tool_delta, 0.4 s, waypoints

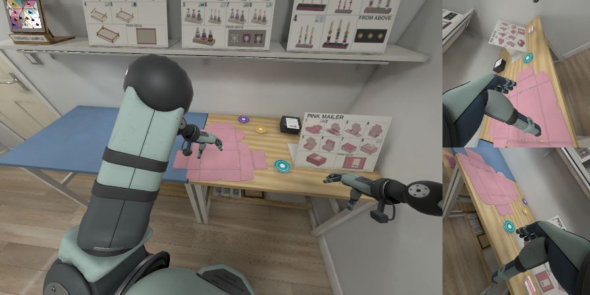R 395 468 235, -1 100 4, -30 -5 95, 81, tips 13 -10 103, 18 89 104, 3 90 105, -11 90 102. L -48 459 414, 4 100 2, -90 4 -44, 81, tips 13 10 103, 18 -89 104, 3 -89 105, -11 -90 102. Base. Head 23 46. Camera 687, 0 72 69, 100 0 0

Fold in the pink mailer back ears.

R512512505499500490500 L506486515501501508500
